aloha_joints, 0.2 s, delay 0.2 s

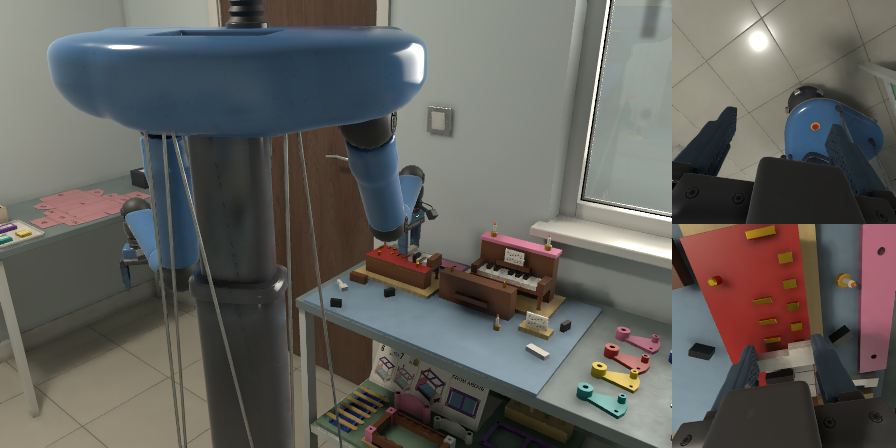R joints 8 30 71 0 -101 -68, 606 -285 842, 0 0 -100, 87 -49 0, 55. L joints 44 -5 112 0 -107 -27, 310 440 809, 0 0 -100, 30 -95 0, 94. Torso joints 675. Base. Camera -1043 -350 1563, 92 16 -37, 17 -99 -1
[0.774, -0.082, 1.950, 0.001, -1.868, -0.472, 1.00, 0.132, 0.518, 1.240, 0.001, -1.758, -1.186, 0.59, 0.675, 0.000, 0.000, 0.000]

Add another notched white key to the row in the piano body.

[0.774, -0.082, 1.950, 0.000, -1.869, -0.472, 1.00, 0.131, 0.518, 1.224, 0.002, -1.742, -1.185, 0.50, 0.675, 0.000, 0.000, 0.000]
